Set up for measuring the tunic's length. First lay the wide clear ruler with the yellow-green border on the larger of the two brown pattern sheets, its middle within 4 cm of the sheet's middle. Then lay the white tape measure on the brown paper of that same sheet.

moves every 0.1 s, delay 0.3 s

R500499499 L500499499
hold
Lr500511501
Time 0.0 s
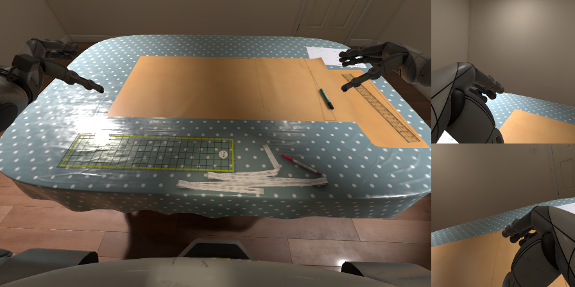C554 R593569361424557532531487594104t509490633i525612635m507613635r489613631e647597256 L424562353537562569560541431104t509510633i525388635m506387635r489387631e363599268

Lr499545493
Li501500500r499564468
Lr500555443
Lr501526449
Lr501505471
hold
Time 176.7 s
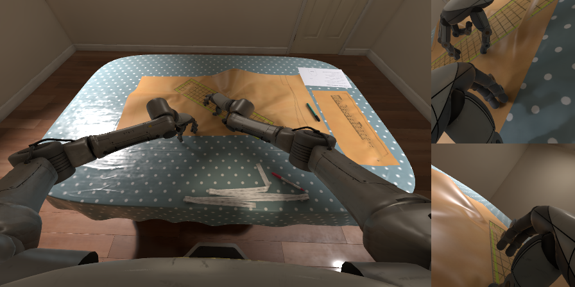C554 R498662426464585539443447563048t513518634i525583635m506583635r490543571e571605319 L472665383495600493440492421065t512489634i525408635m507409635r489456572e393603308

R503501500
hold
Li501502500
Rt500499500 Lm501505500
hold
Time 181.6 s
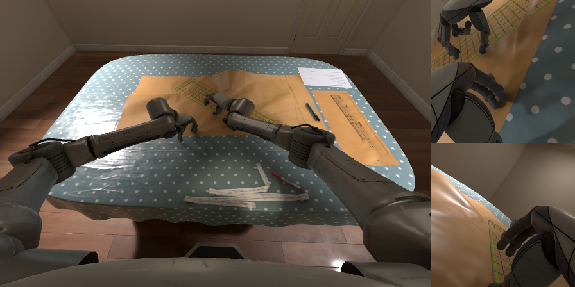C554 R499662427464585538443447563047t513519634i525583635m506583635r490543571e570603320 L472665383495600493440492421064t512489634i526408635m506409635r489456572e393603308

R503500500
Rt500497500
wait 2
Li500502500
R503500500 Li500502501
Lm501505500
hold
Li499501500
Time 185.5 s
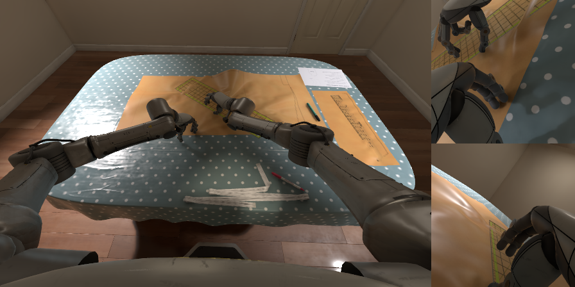C554 R499662428464585538443447563048t513519634i525583635m506583635r490543571e569602321 L472665383495600493440492420064t512489634i526408635m507409635r489456572e393603308

Li499510500
hold
Lm500495501
hold
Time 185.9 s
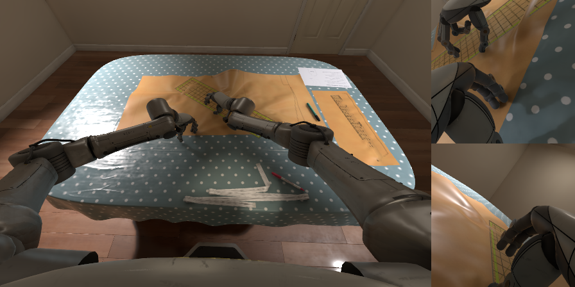C554 R499662428464585538443447563048t513519634i525583635m506583635r490543571e569602321 L472665383495600493440492420064t512489634i526408635m507409635r489456572e393603308

hold
Li499511500
R503500500
hold
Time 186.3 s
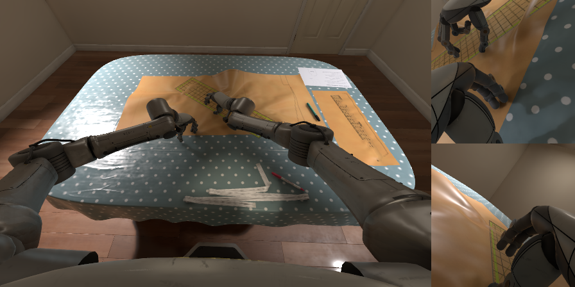C554 R499662428464585538443447563048t513519634i525583635m506583635r490543571e569602321 L472665383495600493440492420064t512489634i526408635m507409635r489456572e393603308

hold
hold
hold
Li499511500
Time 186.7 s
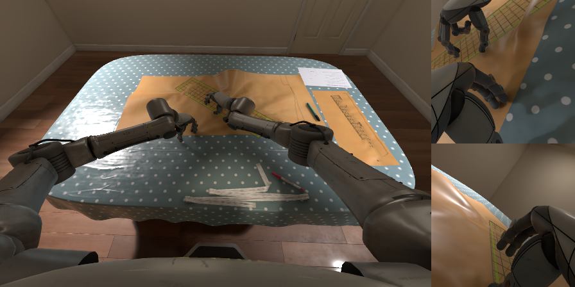C554 R499662429464585538443447563048t513519634i525583635m506583635r490543571e569601321 L472665383495600493440492420064t512489634i526408636m507409635r489456572e393603308

Lm500495501
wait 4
R502500499 Li500512499
hold
R502500500
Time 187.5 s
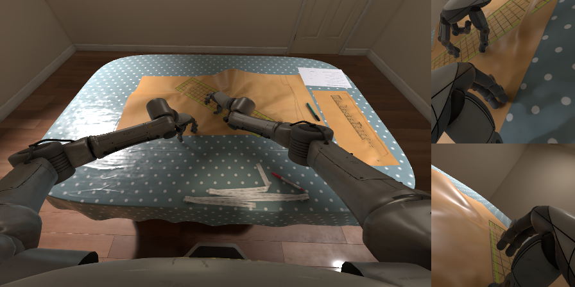C554 R499662429464585539443447563048t513519634i525583635m506583635r490543571e569601321 L472665383495600493440492420064t512489634i525409636m507409635r489456572e393603308

Li499510499
Li500494500
Li500490500
Li500490500
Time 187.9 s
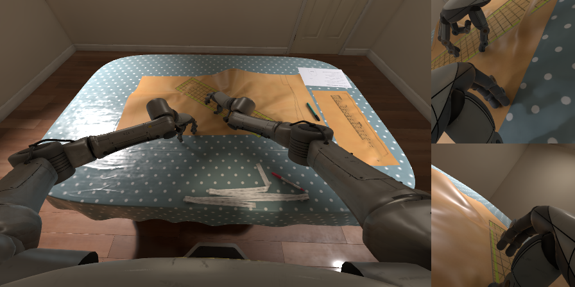C554 R500662429464585539443447563048t513519634i525583635m506583635r490543571e569601322 L471665383495600493440492420060t512489634i525420635m507407635r489456572e393603308

Li500495500m499499501
hold
hold
Lm500500502
